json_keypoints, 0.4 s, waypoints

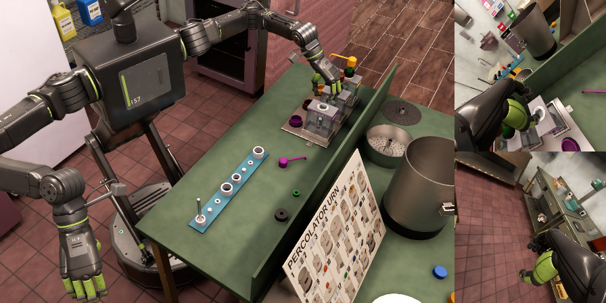R 541 -396 265, 1 0 -100, 93 -37 1, 50, tips 15 14 124, 21 79 125, 4 80 125, -12 80 122, -27 82 109. L 379 520 195, 2 3 -100, -97 -25 -2, 33, tips 16 -23 124, 24 -71 126, 6 -71 125, -10 -40 66, -21 -39 59. Base. Camera 1016 -423 1066, -54 43 -73, 63 78 -1
{"right": {"points": [539.7, -395.4, 385.0, 507.8, -382.8, 264.7, 573.3, -408.5, 265.2], "thumb": [15.0, 14.2, 124.1], "index": [21.0, 79.4, 125.2], "middle": [4.1, 79.7, 125.4], "ring": [-12.4, 79.9, 121.8], "little": [-27.2, 81.7, 109.1]}, "left": {"points": [376.4, 517.5, 315.3, 353.0, 513.9, 194.8, 404.1, 527.0, 196.0], "thumb": [15.6, -23.1, 124.4], "index": [23.8, -70.9, 125.6], "middle": [6.5, -70.7, 125.2], "ring": [-9.9, -40.4, 65.7], "little": [-21.1, -38.7, 59.3]}, "base": [0.0, 0.0, 0.000]}

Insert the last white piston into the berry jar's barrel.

{"right": {"points": [539.9, -396.1, 384.4, 507.8, -383.5, 264.2, 573.5, -409.3, 264.6], "thumb": [15.1, 14.8, 124.5], "index": [20.9, 79.7, 125.2], "middle": [4.0, 79.5, 125.4], "ring": [-12.5, 80.6, 121.7], "little": [-27.1, 81.8, 109.1]}, "left": {"points": [386.5, 423.5, 325.9, 369.5, 421.9, 205.5, 407.3, 431.5, 206.4], "thumb": [15.6, -35.1, 122.1], "index": [22.6, -64.0, 124.4], "middle": [6.4, -64.5, 124.0], "ring": [-9.9, -40.4, 63.6], "little": [-21.1, -39.9, 58.2]}, "base": [0.1, -0.1, 0.000]}
